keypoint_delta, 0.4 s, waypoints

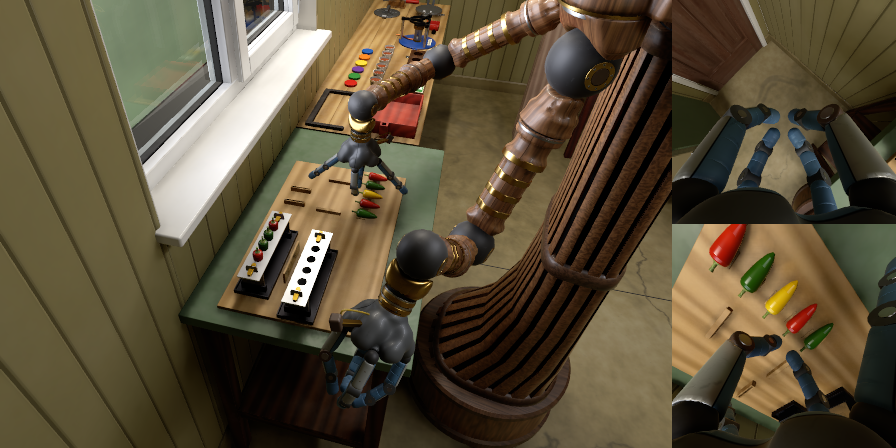R 85 896 1160, 0 100 1, -24 1 -97, 16, tips 0 -18 179, 146 0 157, 0 18 179, -146 0 157. L 35 770 410, -41 82 -41, -90 -29 33, 25, tips 0 22 179, 22 0 179, 0 -22 179, -22 0 179. Camera 981, 1 67 74, 100 -2 0

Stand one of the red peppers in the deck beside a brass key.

R502550500499501494501500503i500500500m500500500r500500500 L500500500496498501504501498t500501501i500500500m500500500r500500500
